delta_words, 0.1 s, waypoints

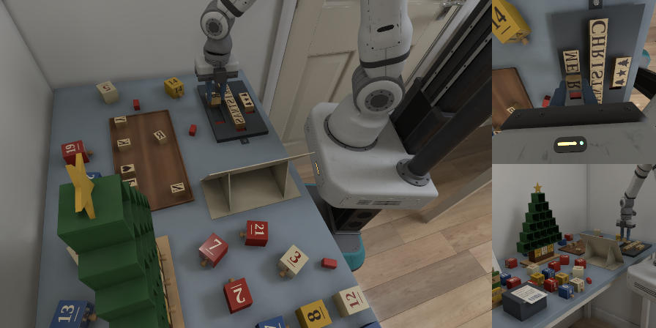R -30 538 657, 0 100 0, 95 0 33, 29. Base. Camera 601, 9 79 60, 99 -11 0

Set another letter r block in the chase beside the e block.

R left 1 down 14 tipaway 0 close 29
